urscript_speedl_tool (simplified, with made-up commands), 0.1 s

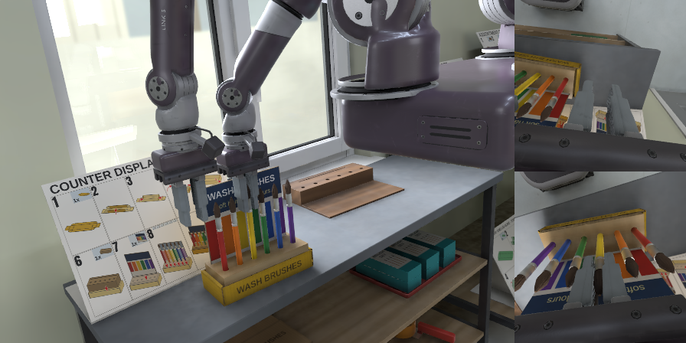R -54 317 832, 0 100 0, -84 0 -55, 13. L -142 275 693, 0 100 0, -84 0 -54, 21. Base. Camera 502, -3 29 96, 99 11 0

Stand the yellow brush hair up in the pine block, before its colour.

right: speedl(in_tool([-0.001, 0.002, 0.043, 0.02, 0.03, 0.00]), a=5)
right: rq_move(231)
left: speedl(in_tool([0.000, 0.000, 0.000, 0.00, 0.00, 0.00]), a=5)
left: rq_move(198)
set_base([0.000, 0.000, 0.00])
